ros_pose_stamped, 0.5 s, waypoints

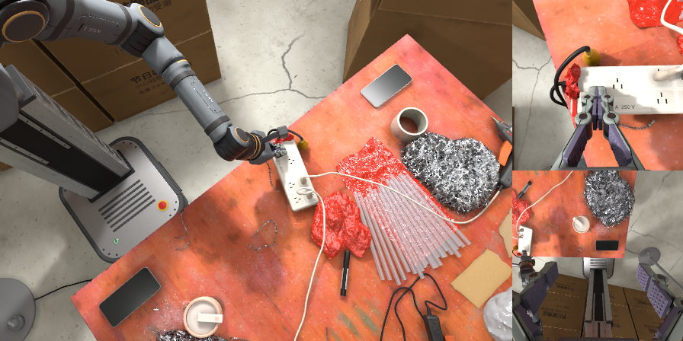R 604 23 568, 0 0 -100, 0 -100 0, 106. L 389 516 50, 20 54 -82, 94 -34 0, 0. Camera 604 264 1012, -22 16 -96, 63 77 -1
right_pose: {position: {x: 0.6041, y: 0.0230, z: 0.5678}, orientation: {x: 1.000, y: 0.000, z: -0.001, w: 0.000}}
right_gripper: {position: 0.1059}
left_pose: {position: {x: 0.3892, y: 0.5161, z: 0.0500}, orientation: {x: -0.781, y: -0.546, z: -0.249, w: 0.174}}
left_gripper: {position: 0.0000}

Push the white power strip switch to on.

right_pose: {position: {x: 0.6057, y: 0.0249, z: 0.5673}, orientation: {x: 1.000, y: 0.000, z: -0.002, w: 0.001}}
left_pose: {position: {x: 0.3869, y: 0.5157, z: 0.0623}, orientation: {x: -0.782, y: -0.546, z: -0.244, w: 0.172}}
left_gripper: {position: 0.0150}
